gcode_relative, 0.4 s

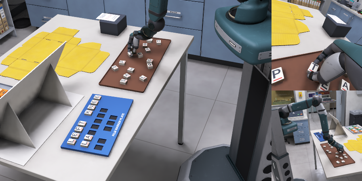R 400 -437 25, 36 6 -93, 16 -99 0, 12, tips 15 28 124, 15 67 125, 6 43 73. Base. Camera 689 1049 937, -16 -78 -61, -97 23 -5

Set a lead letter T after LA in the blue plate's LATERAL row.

G91 G1 X18.8 Y34.8 Z21.6 A0.0 B0.0 C3.5 S0.0
M100 (thumb) 0.4 4.1 -1.8
M100 (index) 0.5 -3.3 -0.7
M100 (middle) 0.0 0.1 -2.6
